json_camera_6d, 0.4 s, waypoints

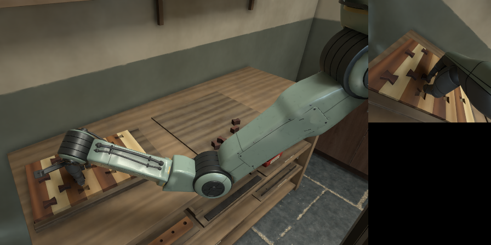R -346 180 781, -4 79 61, -50 -54 67, 8, tips 20 37 149, 21 75 150, 8 52 90, -13 48 80. Base. Camera 649, 0 -83 -56
{"arm": {"position": [-0.346, 0.180, 0.781], "rotation": [-0.863, 0.275, -0.424, -0.504, -0.541, 0.673], "gripper": 0.008, "thumb": [0.020, 0.037, 0.149], "index": [0.021, 0.075, 0.150], "middle": [0.008, 0.052, 0.090], "ring": [-0.013, 0.048, 0.080]}, "base": [0.000, 0.000, 0.000]}

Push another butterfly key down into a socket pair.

{"arm": {"position": [-0.346, 0.091, 0.721], "rotation": [-0.863, 0.275, -0.424, -0.504, -0.540, 0.674], "gripper": 0.008, "thumb": [0.020, 0.037, 0.149], "index": [0.021, 0.076, 0.150], "middle": [0.008, 0.052, 0.090], "ring": [-0.013, 0.048, 0.079]}, "base": [0.000, 0.000, 0.000]}
